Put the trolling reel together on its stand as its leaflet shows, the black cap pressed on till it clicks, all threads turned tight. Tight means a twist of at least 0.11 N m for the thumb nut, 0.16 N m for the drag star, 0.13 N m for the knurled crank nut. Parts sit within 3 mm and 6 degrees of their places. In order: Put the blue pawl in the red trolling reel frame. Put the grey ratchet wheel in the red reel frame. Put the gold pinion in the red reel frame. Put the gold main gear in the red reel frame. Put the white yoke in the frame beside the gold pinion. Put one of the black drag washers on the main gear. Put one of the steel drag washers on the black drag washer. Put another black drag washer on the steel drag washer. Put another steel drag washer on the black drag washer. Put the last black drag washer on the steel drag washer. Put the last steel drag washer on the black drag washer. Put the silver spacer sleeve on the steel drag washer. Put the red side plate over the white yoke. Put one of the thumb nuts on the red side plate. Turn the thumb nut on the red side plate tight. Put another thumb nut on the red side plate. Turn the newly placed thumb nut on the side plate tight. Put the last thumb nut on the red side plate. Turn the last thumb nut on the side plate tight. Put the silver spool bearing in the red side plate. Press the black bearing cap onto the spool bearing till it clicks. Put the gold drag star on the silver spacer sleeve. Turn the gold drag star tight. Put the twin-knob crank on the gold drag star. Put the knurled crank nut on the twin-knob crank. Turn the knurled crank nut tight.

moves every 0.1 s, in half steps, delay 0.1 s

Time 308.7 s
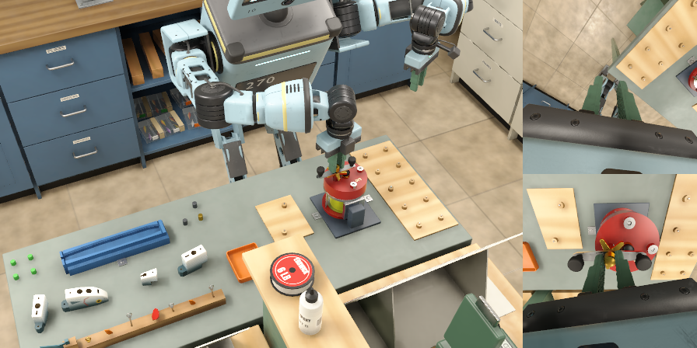C545 R543813568500600500593500537017e466763576 L605802637502600501435502424023e641770702

R500504500498614501500
R500504500500616500500
R500504500500614500500e501480507
R500504500500614500500
R500504500500614500500
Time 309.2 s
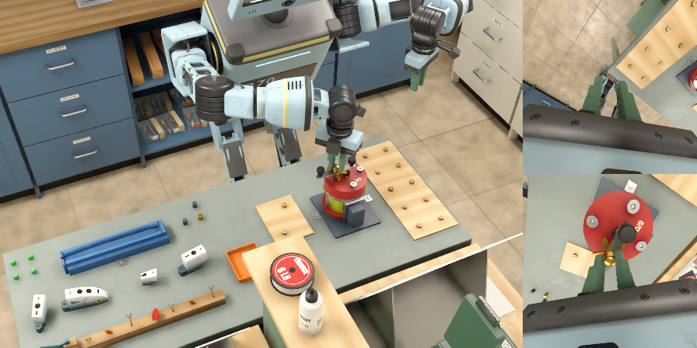C545 R543813568500600500575500434017e466759578 L605802637502600501435502424023e641770702

R500504500500606500500
R500504500500566500500
hold
R498504501500504500500
hold
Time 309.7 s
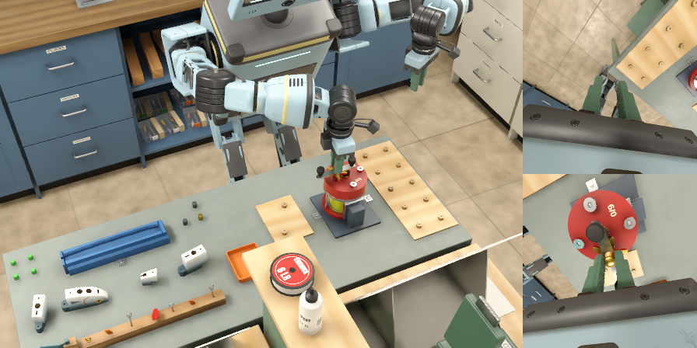C545 R543813568500600500523500403017e466757578 L605802637502600501435502424023e641770702

hold
R500500500500500500500
hold
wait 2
R500502500500448500510e499518493
R500504500500400500506
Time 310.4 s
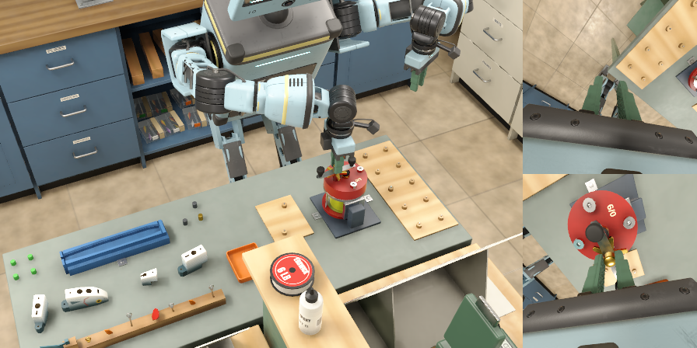C545 R543813568500600500537500407017e466758578 L605802637502600501435502424023e641770702

R500504500500386500500
R500500500498386501500
R500500500498384501500
R500500500500384500500
R499500498500386500500
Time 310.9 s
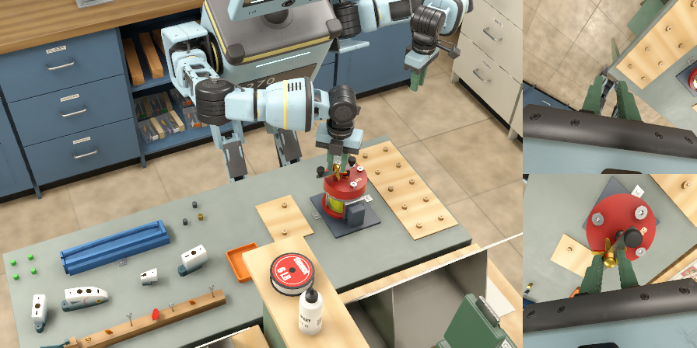C545 R543814568500600499600500491023e466763576 L605802637502600501435502424023e641770702

R499500498500386500500
R500500500500386500500
R501500502500386500500
R502500499500386500500
R500500500500386500500
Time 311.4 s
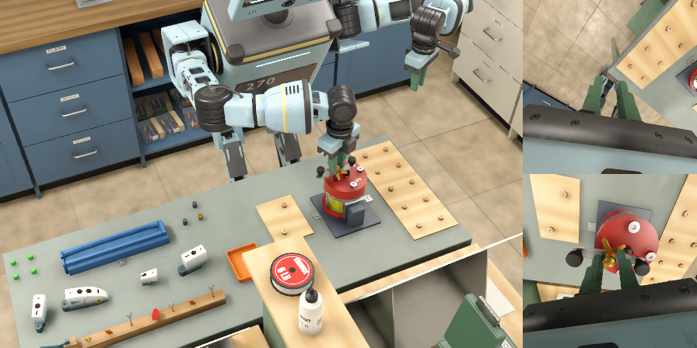C545 R543814568501600500554500584023e466768575 L605802637502600501435502424023e641770702

R500500500500386500500
R500500500500384500500
R500500500500384500500
R500500500500384500500
R500500500498386501500e503502500
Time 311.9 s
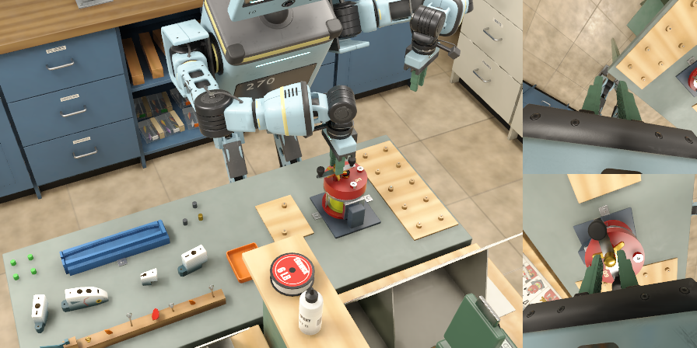C545 R543814568501600500448500586023e466771574 L605802637502600501435502424023e641770702

R500502500498386501500
R500500500500386500500
R500500500500386500500
R500500500500384500500
R500500500501384502500
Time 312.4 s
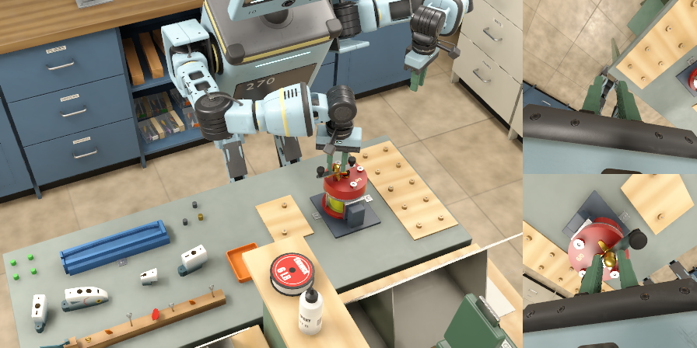C545 R543814568501600500400501493023e466773574 L605802637502600501435502424023e641770702

R500500500500386500500
R500500500500386500500
R500500500498386501500
R500500500498402501477
R500500500500482500500
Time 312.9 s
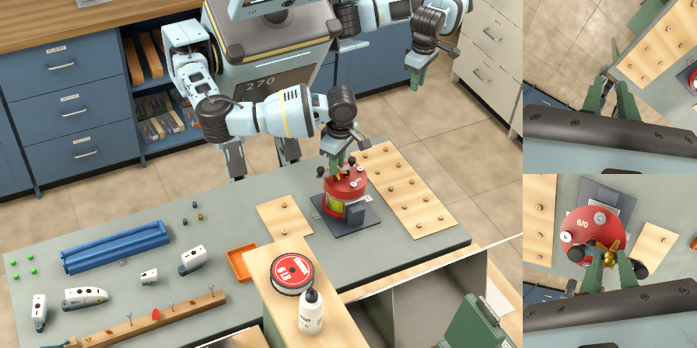C545 R543814568500600500449500414023e467774574 L605802637502600501435502424023e641770702

R500500500500570500500
R500500500500608500500e498488501
R500500500500614500500
R500500500500614500500
R500500500500614500500
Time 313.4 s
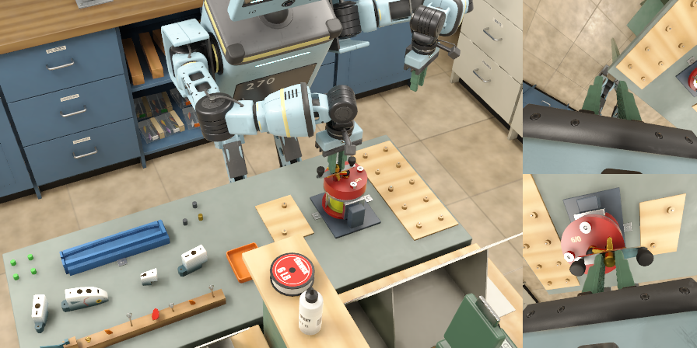C545 R543814568500600500402500478017e467773574 L605802637502600501435502424023e641770702

R500500500500616500500
R500500500500616500500
R500500500499614498500e496486501
R500500500499614498500
R500500500499614498500
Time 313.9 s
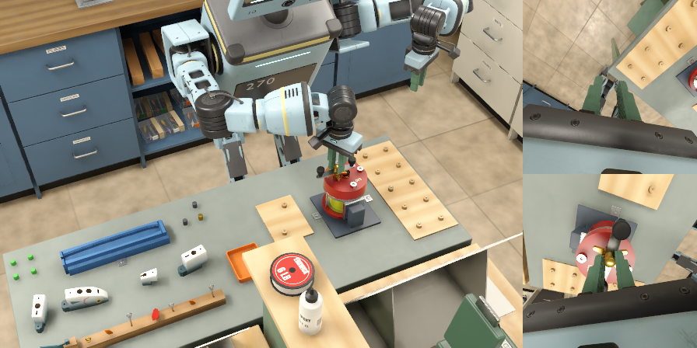C545 R543814568500600500436500577017e466770574 L605802637502600501435502424023e641770702

R502500499499616498500
R502500499499614498500
R502502499499614498500
R502502499499616498500e498482501
R502502499499616498500
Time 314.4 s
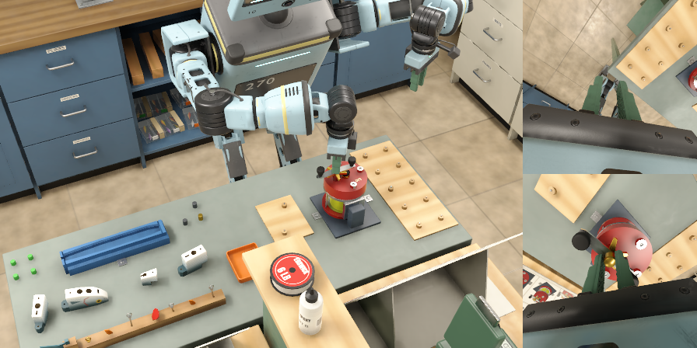C545 R543814568500600500540500592017e466768575 L605802637502600501435502424023e641770702

R502502499500614500500
R502502499500614500500
R500502500500616500500
R500502500500614500500
R500502500500614500500
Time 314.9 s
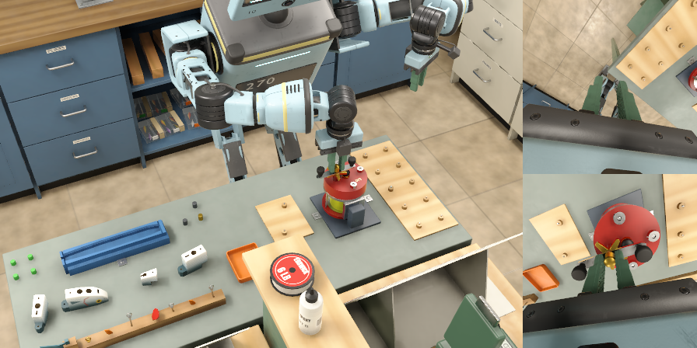C545 R543814568500600500600500506017e466765576 L605802637502600501435502424023e641770702

R500502500500614500500e502480506
R500502500500614500500
R500502500500614500500
R500502500500614500500
R500502500500608500500
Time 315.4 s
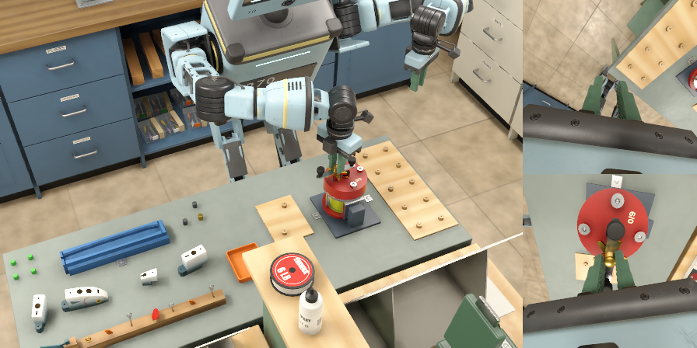C545 R543814568500600500551500414017e466760577 L605802637502600501435502424023e641770702

R500502500500566500500
R500502500498522501500
hold
hold
R500502500500450500510
